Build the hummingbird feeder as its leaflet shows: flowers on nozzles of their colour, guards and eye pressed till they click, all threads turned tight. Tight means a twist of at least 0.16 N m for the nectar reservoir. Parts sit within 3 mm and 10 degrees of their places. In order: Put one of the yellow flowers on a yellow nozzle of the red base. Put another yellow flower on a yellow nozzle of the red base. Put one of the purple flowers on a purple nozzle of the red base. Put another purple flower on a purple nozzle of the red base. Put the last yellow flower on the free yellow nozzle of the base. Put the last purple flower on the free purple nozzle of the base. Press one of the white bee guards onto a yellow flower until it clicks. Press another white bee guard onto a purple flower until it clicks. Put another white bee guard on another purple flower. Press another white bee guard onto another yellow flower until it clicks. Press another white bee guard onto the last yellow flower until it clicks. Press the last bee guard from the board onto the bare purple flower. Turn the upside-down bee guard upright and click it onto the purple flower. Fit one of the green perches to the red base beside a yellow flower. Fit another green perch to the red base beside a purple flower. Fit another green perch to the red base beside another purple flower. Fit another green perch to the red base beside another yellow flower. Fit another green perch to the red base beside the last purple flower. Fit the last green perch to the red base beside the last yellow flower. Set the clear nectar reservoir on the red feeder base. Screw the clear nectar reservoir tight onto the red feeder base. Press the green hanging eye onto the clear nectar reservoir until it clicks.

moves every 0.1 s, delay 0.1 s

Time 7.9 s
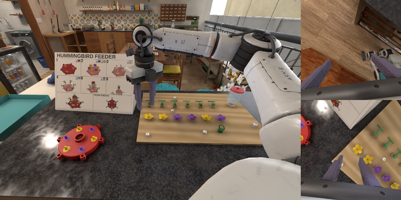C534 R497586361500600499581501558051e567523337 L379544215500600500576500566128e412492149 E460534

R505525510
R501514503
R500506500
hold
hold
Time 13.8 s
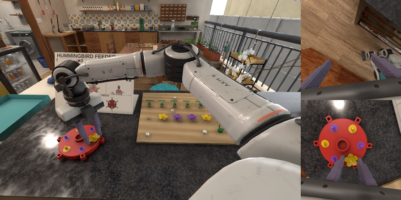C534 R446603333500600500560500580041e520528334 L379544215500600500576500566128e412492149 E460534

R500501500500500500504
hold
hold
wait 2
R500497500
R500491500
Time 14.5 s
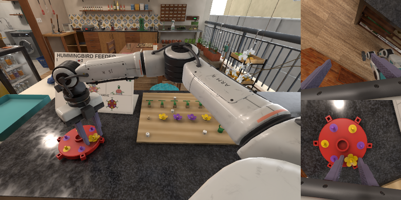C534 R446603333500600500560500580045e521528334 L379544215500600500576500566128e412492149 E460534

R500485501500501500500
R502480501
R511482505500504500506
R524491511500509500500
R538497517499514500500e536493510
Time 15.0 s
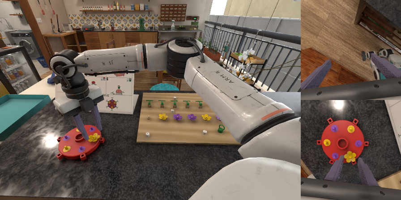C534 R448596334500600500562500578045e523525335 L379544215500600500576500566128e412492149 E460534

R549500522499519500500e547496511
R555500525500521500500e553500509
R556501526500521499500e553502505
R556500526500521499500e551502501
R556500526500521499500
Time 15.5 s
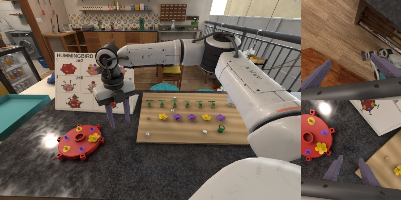C534 R474595346499600500585500553051e549524339 L379544215500600500576500566128e412492149 E460534

R557500526499522499500
R556500525499522500500
R553500524500520500500
R549500523500518499500
R539501518500514499500
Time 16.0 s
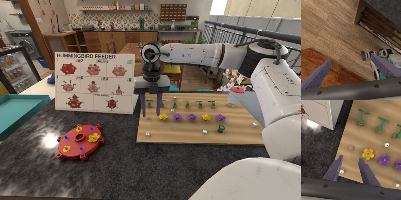C534 R504595361499600500599501514051e576528336 L379544215500600500576500566128e412492149 E460534

R524502511500509499500
R510503505500505499500
R503505502
R501505500e499497500
R500503500
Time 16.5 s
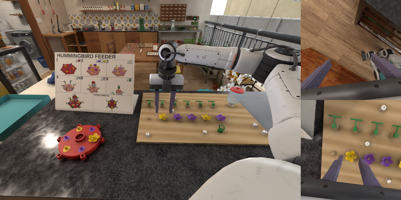C534 R516596366500600500600500498051e584531334 L379544215500600500576500566128e412492149 E460534

hold
hold
R500506500
R499511500
R499514500
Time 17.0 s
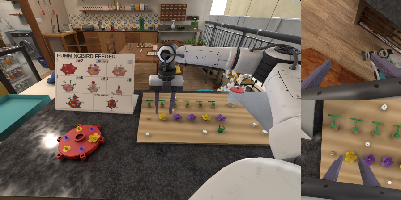C534 R516598366500600500600500499051e584530334 L379544215500600500576500566128e412492149 E460534

R499514500
R500511500
R500506500
R501503500
hold
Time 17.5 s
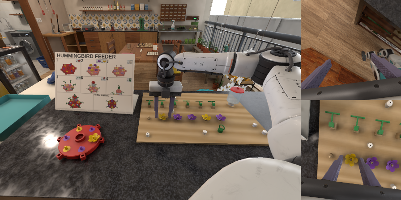C534 R516604366500600500600500499051e583532334 L379544215500600500576500566128e412492149 E460534

hold
R500500500500500500486
hold
hold
hold
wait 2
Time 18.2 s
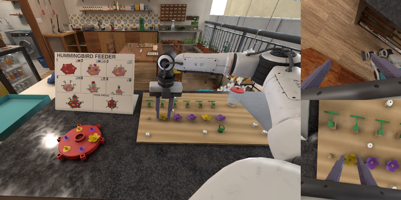C534 R516605366500600500600500499041e584532334 L379544215500600500576500566128e412492149 E460534

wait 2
R500494500
R499487499
R495479497
R487474494500499500500
R473481487500497500500
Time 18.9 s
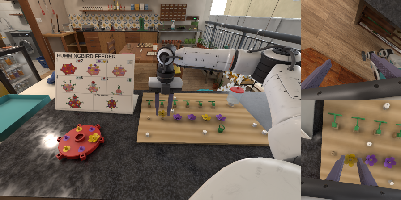C534 R514598365500600500600500499041e583531334 L379543215500600500576500566128e412492149 E460534

R459492480500495500500
R448498476500495499500e460487511
R444500473500495500500e453487510
R443500472500494501500e452490507
R443500472500494501500e451493504
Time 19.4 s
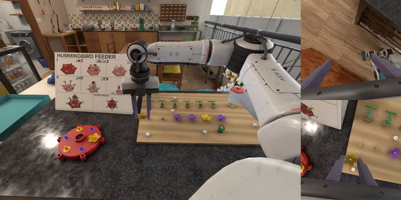C534 R489594353501600500600499508041e565525338 L379544215500600500576500566128e412492149 E460534

R443500472500494501500e448495501
R442500472500494501500e447496497
R443500472500494501500e447498493
R443500473500494501500e446499488
R443500473500494501500
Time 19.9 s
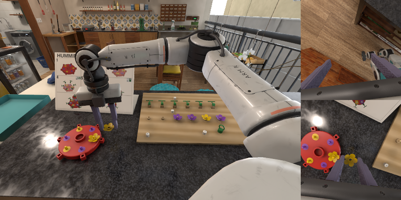C534 R458594337501600500598499519041e535522337 L379544215500600500576500566128e412492149 E460534

R443500473500494501500
R446500474500495501500
R451500476501495501500
R465502483501496501500
R479504491
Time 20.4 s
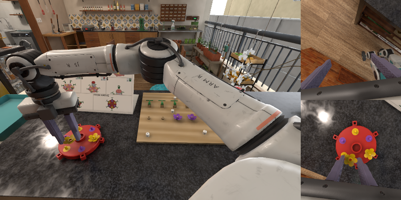C534 R429594322501600500596499529041e506524325 L379543215500600500576500566128e412492149 E460534

R491507498
R498509501
R500506501
hold
hold
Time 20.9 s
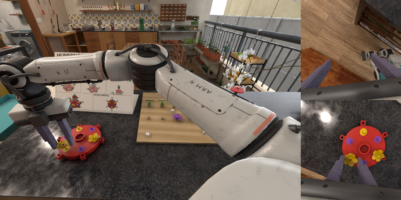C534 R425597321500600500595500530041e501527321 L379543215500600500576500566128e412492149 E460534

R500503501500499500500
R499506502
R499507502
R500506501
R500507500
R500508500
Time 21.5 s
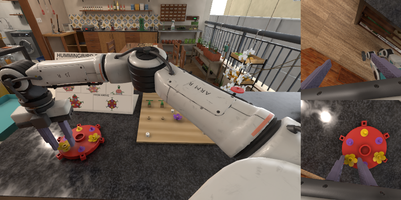C534 R425600322500600500595500531041e500528321 L379543215500600500576500566128e412492149 E460534

R500508500
R500506500
R500504500
hold
hold
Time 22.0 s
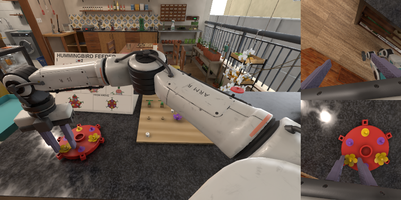C534 R425603322500600500595500531041e500530321 L379543215500600500576500566128e412492149 E460534

R500502500500500500510
R500502500500500500504
hold
hold
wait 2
R500496500
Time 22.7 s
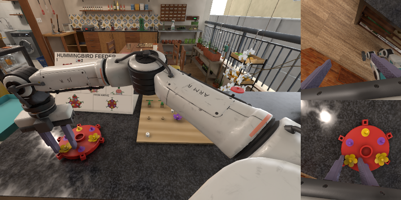C534 R425604322500600500595500531045e500530321 L379543215500600500576500566128e412492149 E460534

R500490500
R502484501
R505480502500501500500
R515483506500502500506
R531491512500503500500e531488520
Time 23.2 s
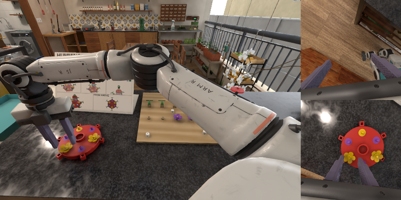C534 R427596322500600500595500530045e501527322 L379543215500600500576500566128e412492149 E460534

R546498519500504500500e546490527
R557500522499504500500e555493528
R561500524499505499500e560496524
R562500525499505499500e560497518
R562501525500505499500
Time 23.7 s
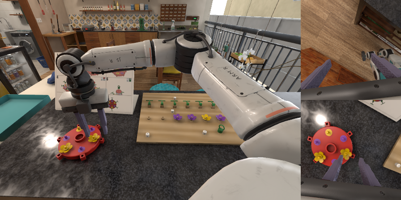C534 R455595334499600500598501522051e527522335 L379544215500600500576500566128e412492149 E460534

R563500525500505499500
R563500525499506499500
R563500525499506499500
R563501525500505499500e557506493
R563501524500505498500
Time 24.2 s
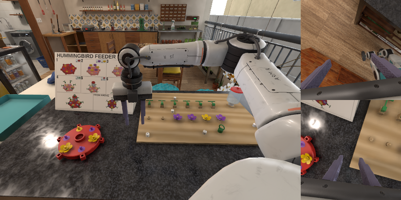C534 R489595348499600500599501512051e561525339 L379544215500600500576500566128e412492149 E460534

R562500525500505499500
R562500525500505499500
R560500524500505499500
R557500523500505499500
R546500519500504499500
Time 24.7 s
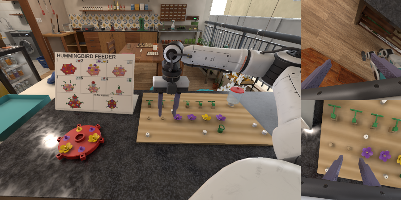C534 R522595361499600500600501502051e589532331 L379544215500600500576500566128e412492149 E460534

R529501512500503499500
R514502507
R505505503
R501505500
hold
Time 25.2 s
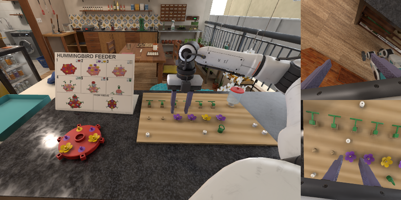C534 R533597366499600500600501499051e597536326 L379544215500600500576500566128e412492149 E460534

R499501500
hold
hold
R500506501
R500512501
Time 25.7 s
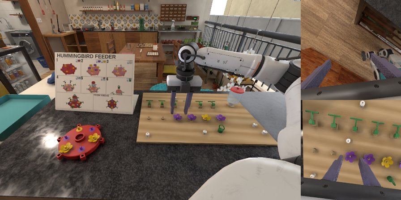C534 R533597366500600500600500499051e597536326 L379544215500600500576500566128e412492149 E460534

R500515500
R500514500
R500511500
R500506500
R500503500
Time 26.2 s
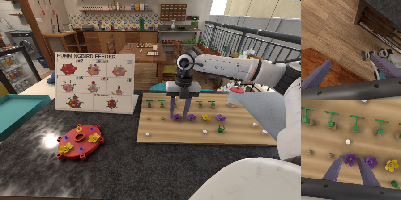C534 R533604366500600500600500499051e597537326 L379544215500600500576500566128e412492149 E460534

hold
hold
R500500500500500500486
hold
hold
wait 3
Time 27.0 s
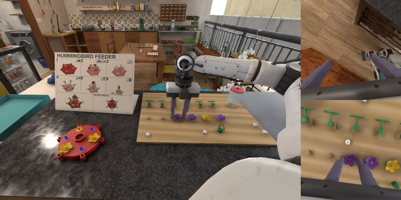C534 R533605366500600500600500499041e597537326 L379544215500600500576500566128e412492149 E460534

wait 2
R500494500
R499487500
R495479499
R488475497500499499500e491487505
R473481495500497499500e482485511
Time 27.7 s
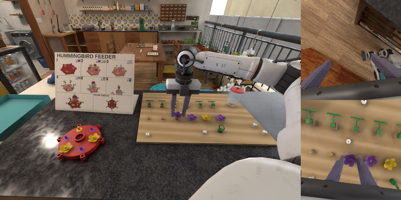C534 R532600366499600500600501499041e597536327 L379544215500600500576500566128e412492149 E460534

R458490492500496500500e472486516
R447498489500495500500e462485519
R442500487500494500500
R440500487500494501500
R440500487500495501500
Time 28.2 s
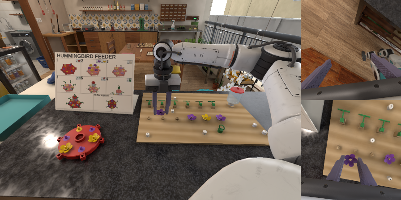C534 R509594361501600500600499507041e579528335 L379544215500600500576500566128e412492149 E460534

R440500487500494501500
R439500487500494501500e446492506
R439500487500494501500e445491501
R440500488500494501500e444497498
R440500488501494501500e444500494
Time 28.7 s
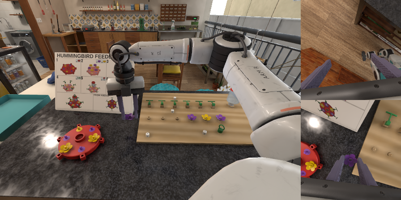C534 R476594353501600500598499518041e549523339 L379544215500600500576500566128e412492149 E460534

R441500488501494501500
R444500488501495501500
R449500489500495501500
R464502493
R480505497501498501500
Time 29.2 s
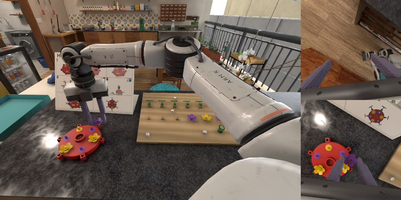C534 R445594346501600499596499528041e518525332 L379544215500600500576500566128e412492149 E460534

R492507500
R499508501
R501506501
hold
hold
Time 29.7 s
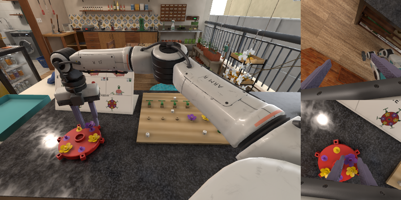C534 R439598345500600500595500530041e513527330 L379544215500600500576500566128e412492149 E460534

hold
R500502501
R500505501
R500506501
R500506500
R500507500
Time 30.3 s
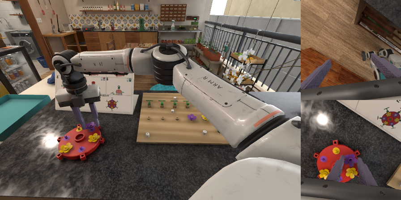C534 R439600345500600500595500530041e513528330 L379544215500600500576500566128e412492149 E460534

R500508500
R500507500
R500506500
R500504500
hold
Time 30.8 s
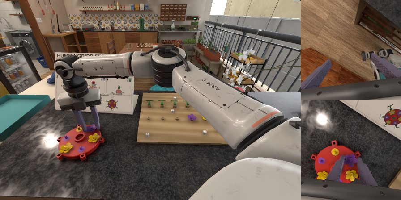C534 R439603345500600500595500530041e513530331 L379544215500600500576500566128e412492149 E460534

hold
hold
R500500500500500500510
R500500500500500500504
hold
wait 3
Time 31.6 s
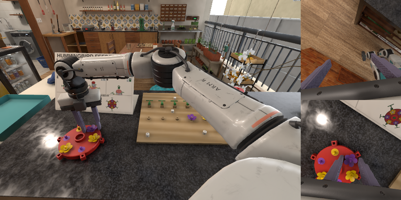C534 R439604345500600500595500530045e513530331 L379544215500600500576500566128e412492149 E460534

R500499500
R500494500
R500488500
R502482500
R508480501500501500506
R523487504500502500500
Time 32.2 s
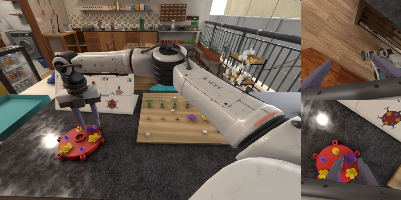C534 R440599345500600500595500530045e513528330 L379544215500600500576500566128e412492149 E460534

R538495508500503500500
R552499510499504500500e552492517
R560500511499505500500
R564500511500505499500
R565500511500505499500
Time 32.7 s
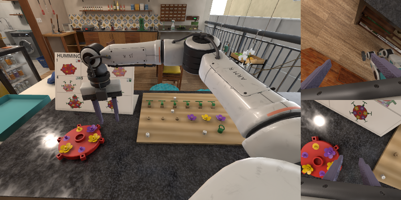C534 R462595350499600500597501524051e537524338 L379544215500600500576500566128e412492149 E460534

R565500511499505499500
R565501511499505499500
R564501511499505499500e557506490
R564500512500505499500
R564500512500506499500
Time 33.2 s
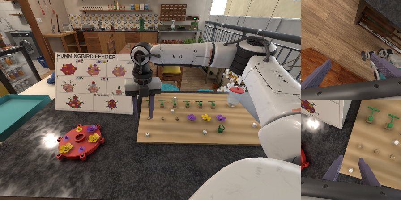C534 R497595356499600500599501514051e571526337 L379544215500600500576500566128e412492149 E460534

R565500512499506499500
R565500512499505499500
R564500511500505499500
R560500510500505499500
R554501510500504499500
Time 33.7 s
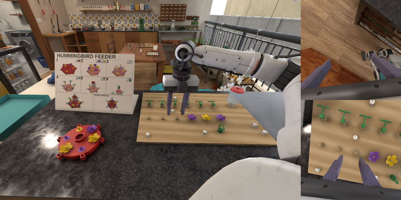C534 R532595362499600500600501504051e598536326 L379544215500600500576500566128e412492149 E460534

R539501508500503498500
R522502505
R509504502500501499500
R502505501
R500504500
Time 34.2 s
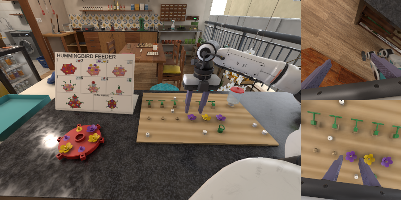C534 R550596366499600500600501499051e607541318 L379544215500600500576500566128e412492149 E460534

hold
hold
hold
R501506500
R501512499
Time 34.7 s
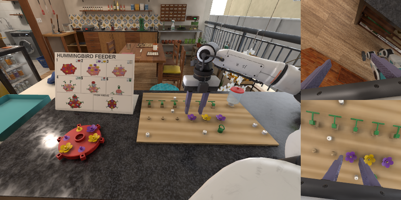C534 R550597366500600500600500499051e607541318 L379544215500600500576500566128e412492149 E460534

R501515500
R500514500
R500511500
R500506500
hold
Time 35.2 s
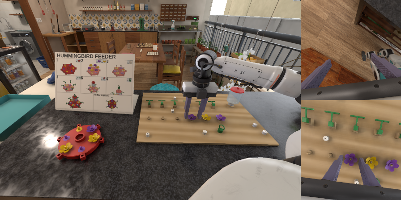C534 R550604366500600500600500499051e607542317 L379544215500600500576500566128e412492149 E460534

R500501500
R500501500500500500486
hold
hold
hold
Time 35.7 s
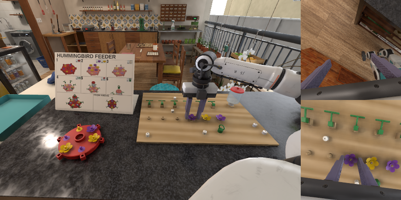C534 R550605366500600500600500499041e607542317 L379544215500600500576500566128e412492149 E460534

hold
hold
R500493500
R499486500
R494478498500502500500
R486474495500504500500
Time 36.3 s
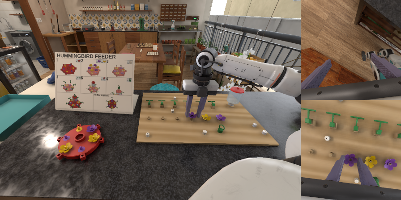C534 R550601366500600500600500499041e607542317 L379544215500600500576500566128e412492149 E460534

R469482488500507500500
R454493482499511499500
R444498478499513500500e472481522
R440499477500514501500e466478523
R439499476500515501500e463479522
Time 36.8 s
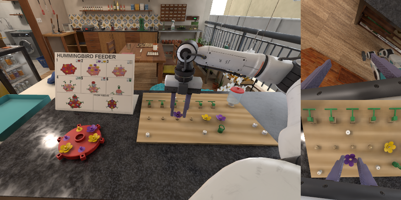C534 R528594357501600500598499480041e598536326 L379544215500600500576500566128e412492149 E460534

R439501475499515501500e455481522
R439501476500515501500e453482519
R438500477500515501500e449483516
R438500476500515501500
R438500476500515501500
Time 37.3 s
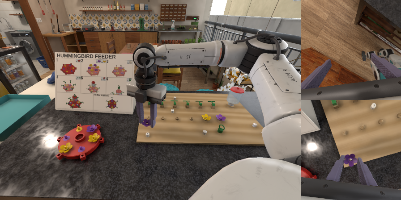C534 R494594343501600500588499453041e572524337 L379544215500600500576500566128e412492149 E460534

R438500476500515502500
R438500477500515502500e441491498
R438500477500515502500e440492493
R438499477500515501500e440496488
R440500477500514501500e443499484
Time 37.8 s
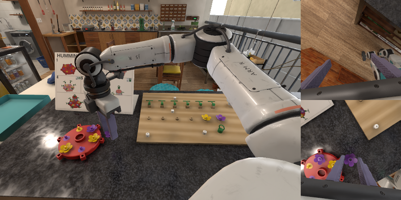C534 R461594330501600500572499430041e538519337 L379544215500600500576500566128e412492149 E460534

R445500479500513502500
R459502486501510502500
R475504492500506501500
R488507497
R496509500500501501500
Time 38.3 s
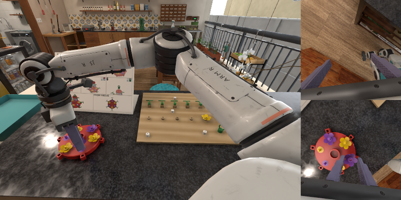C534 R439596321501600500558499418041e514520329 L379544215500600500576500566128e412492149 E460534

R500506501
R501502501
hold
hold
R499503501
R498506501
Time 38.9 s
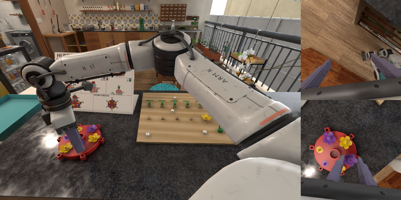C534 R439598321500600500557500418041e513521329 L379544215500600500576500566128e412492149 E460534

R499506501
R500505500
R500506500
R500508500
R500508500
